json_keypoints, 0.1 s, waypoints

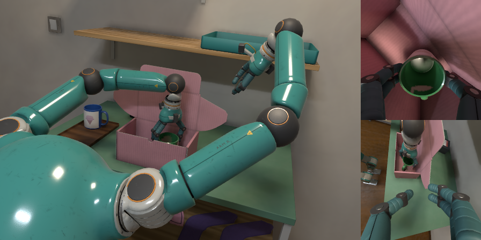R 574 -255 350, 21 54 -81, 93 16 34, 29, tips 0 -24 146, 12 22 147, -12 22 147. L 544 -30 89, 6 7 -100, 84 -54 1, 75, tips 0 49 145, 12 -43 146, -12 -43 147. Base. Camera -338 -497 595, 83 40 -38, 46 -88 9
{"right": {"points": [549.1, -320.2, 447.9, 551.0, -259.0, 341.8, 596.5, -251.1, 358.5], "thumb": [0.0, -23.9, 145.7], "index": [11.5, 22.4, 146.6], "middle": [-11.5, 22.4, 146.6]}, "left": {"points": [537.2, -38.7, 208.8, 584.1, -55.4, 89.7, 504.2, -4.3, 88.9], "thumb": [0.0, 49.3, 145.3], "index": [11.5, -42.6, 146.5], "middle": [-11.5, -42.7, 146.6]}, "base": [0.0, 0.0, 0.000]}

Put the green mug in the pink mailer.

{"right": {"points": [549.5, -319.5, 447.9, 551.0, -259.0, 341.4, 596.4, -250.8, 358.0], "thumb": [0.0, -24.0, 146.0], "index": [11.5, 22.5, 146.3], "middle": [-11.5, 22.5, 146.3]}, "left": {"points": [537.0, -39.8, 211.4, 587.3, -58.1, 92.4, 500.6, -3.6, 91.5], "thumb": [0.0, 53.6, 145.3], "index": [11.5, -47.3, 146.4], "middle": [-11.5, -47.4, 146.8]}, "base": [-0.1, 0.5, 0.000]}
